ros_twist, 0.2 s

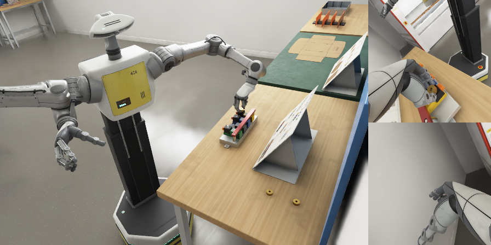R 530 -323 427, 85 42 -31, 48 -86 17, 104, tips 9 -10 133, 25 112 135, 7 113 135, -11 113 131. L 334 535 95, 1 0 -100, -8 100 0, 19, tips 16 -32 134, 26 -67 135, 7 -67 135, -11 -47 60. Base. Camera 1237 -405 935, -70 43 -57, 59 80 -11

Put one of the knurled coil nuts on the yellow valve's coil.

right_twist: {linear: {x: 0.000, y: 0.000, z: 0.000}, angular: {x: 0.00, y: 0.00, z: 0.00}}
right_gripper: {position: 0.104}
right_thumb: {thumb_x: 0.000, thumb_y: 0.000, thumb_z: 0.000}
right_index: {index_x: 0.000, index_y: 0.000, index_z: 0.000}
right_middle: {middle_x: 0.000, middle_y: 0.000, middle_z: 0.000}
right_ring: {ring_x: 0.000, ring_y: 0.000, ring_z: 0.000}
left_twist: {linear: {x: 0.000, y: -0.002, z: -0.001}, angular: {x: 0.00, y: -0.01, z: -1.82}}
left_gripper: {position: 0.004}
left_thumb: {thumb_x: 0.000, thumb_y: 0.005, thumb_z: 0.002}
left_index: {index_x: 0.000, index_y: 0.000, index_z: 0.000}
left_middle: {middle_x: 0.000, middle_y: 0.000, middle_z: 0.000}
left_ring: {ring_x: 0.000, ring_y: 0.003, ring_z: 0.014}
cmd_vel: {linear: {x: 0.000, y: 0.000}, angular: {z: 0.00}}
